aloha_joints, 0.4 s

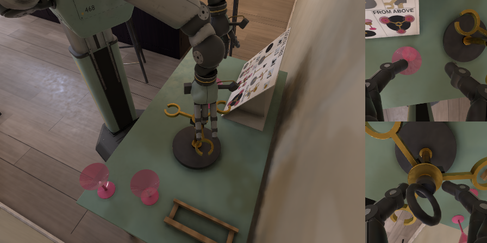R joints 121 -8 -141 75 -40 43 -144, 607 12 232, 0 0 -100, 79 -61 0, 43, tips 0 -31 145, 23 102 129, 0 29 146, -23 99 133. L joints 125 44 -115 123 -72 4 -90, 519 202 302, 30 -2 -95, 21 -97 9, 50, tips 0 35 145, 23 -99 132, 0 -33 146, -23 -102 129. Torso joints 767. Base. Camera 869 -332 761, -42 42 -80, 69 72 1
[2.184, 0.774, -2.003, 2.148, -1.253, 0.069, -1.578, 0.40, 0.000, 0.035, 0.145, 0.023, -0.099, 0.132, 0.000, -0.033, 0.146, -0.023, -0.102, 0.129, 2.119, -0.145, -2.469, 1.305, -0.701, 0.749, -2.514, 0.34, 0.000, -0.031, 0.145, 0.023, 0.102, 0.129, 0.000, 0.029, 0.146, -0.023, 0.099, 0.133, 0.767, 0.000, 0.000, 0.000]

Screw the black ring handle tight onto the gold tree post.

[2.183, 0.773, -2.003, 2.147, -1.253, 0.069, -1.578, 0.39, 0.000, 0.035, 0.145, 0.023, -0.103, 0.128, 0.000, -0.033, 0.146, -0.023, -0.102, 0.129, 2.137, -0.170, -2.520, 1.309, -0.626, 0.778, -2.696, 0.28, 0.000, -0.029, 0.145, 0.023, 0.103, 0.129, 0.000, 0.027, 0.147, -0.023, 0.101, 0.130, 0.767, 0.000, 0.000, 0.000]
